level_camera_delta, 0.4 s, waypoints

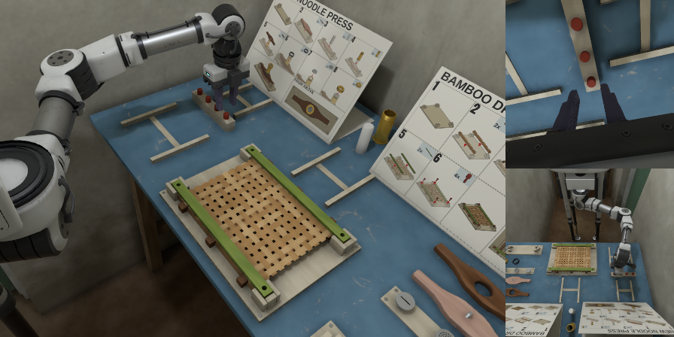R -28 655 892, 0 100 -1, 79 0 61, 33. Base. Camera 739, 5 71 70, 100 -7 0

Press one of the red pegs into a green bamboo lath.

R501501503501500500500 B500500500
